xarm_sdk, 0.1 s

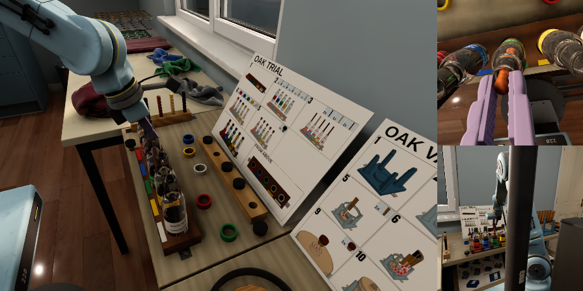R 507 6 188, 34 0 -94, 2 -100 1, 12. Base. Camera 460 -444 477, 33 73 -60, 91 -41 1
arm.set_servo_cartesian([507.0, 6.5, 188.2, 179.7, -20.0, 1.1])
arm.set_gripper_position(138)
base.move(0.0, 0.0, 0.0)

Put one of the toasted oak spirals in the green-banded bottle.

arm.set_gripper_position(0)
base.move(0.0, -0.2, 0.0)
